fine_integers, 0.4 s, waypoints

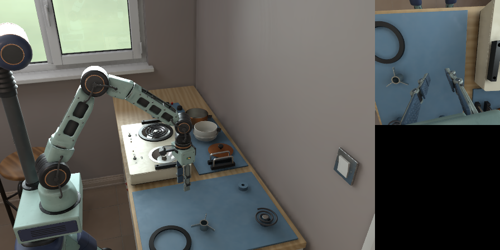R 515 9 114, 0 1 -100, -22 98 1, 48. Base. Camera 253 -1064 1009, 22 84 -49, 97 -25 0
51480,917,11382,-3475,31216,112,4787,0,0,0

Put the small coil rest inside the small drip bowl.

54343,-13690,9709,-1194,31361,-5,4787,0,17,0
